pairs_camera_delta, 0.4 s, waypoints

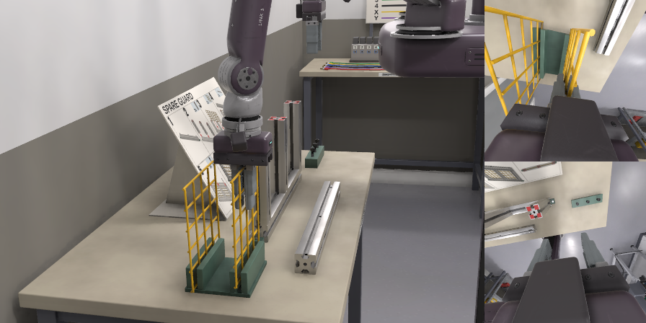R 192 -304 1701, 3 96 28, 25 -28 93, 60. L 5 70 1135, 3 96 28, 97 4 -25, 9. Base. Camera 537, -3 -96 -28

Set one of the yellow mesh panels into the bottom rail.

R: position x=+0 y=+0 z=+0 rotation rx=-0.1 ry=+0.0 rz=+0.1 | L: position x=+12 y=-87 z=-4 rotation rx=+0.1 ry=+0.0 rz=+0.1 grip=-9 | base forward=+0 left=+0 turn_left=+0.0
